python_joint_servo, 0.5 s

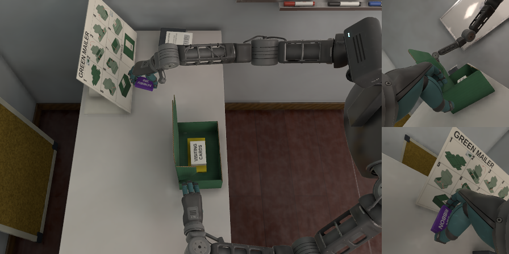R joints 70 14 -38 40 24 -67 28, 801 -273 879, 0 -1 -100, 97 -25 0, 69, tips 16 5 124, 21 89 125, 4 89 125, -13 88 121. L joints 40 28 -19 67 108 -81 -78, 610 175 873, 9 -63 -77, -7 77 -64, 49, tips 15 -15 124, 21 -79 125, 4 -79 125, -13 -80 122. Torso joints 247. Base. Camera 615 545 2147, 0 -44 -90, -100 0 0
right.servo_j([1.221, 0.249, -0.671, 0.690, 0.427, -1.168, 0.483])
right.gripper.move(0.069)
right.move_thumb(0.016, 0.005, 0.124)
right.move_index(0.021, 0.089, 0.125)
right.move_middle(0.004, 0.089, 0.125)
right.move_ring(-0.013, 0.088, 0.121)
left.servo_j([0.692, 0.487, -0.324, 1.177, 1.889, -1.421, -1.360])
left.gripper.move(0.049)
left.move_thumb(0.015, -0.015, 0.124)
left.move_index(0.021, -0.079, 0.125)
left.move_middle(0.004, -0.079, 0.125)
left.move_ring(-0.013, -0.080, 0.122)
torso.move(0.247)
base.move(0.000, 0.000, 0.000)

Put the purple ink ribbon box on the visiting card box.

right.servo_j([0.944, 0.536, -0.628, 1.417, 0.498, -1.464, 0.628])
right.gripper.move(0.054)
right.move_thumb(0.015, 0.020, 0.123)
right.move_index(0.021, 0.080, 0.125)
right.move_middle(0.004, 0.083, 0.124)
right.move_ring(-0.013, 0.086, 0.122)
left.servo_j([0.693, 0.487, -0.324, 1.178, 1.889, -1.421, -1.359])
left.gripper.move(0.050)
left.move_index(0.021, -0.080, 0.125)
left.move_ring(-0.013, -0.081, 0.122)
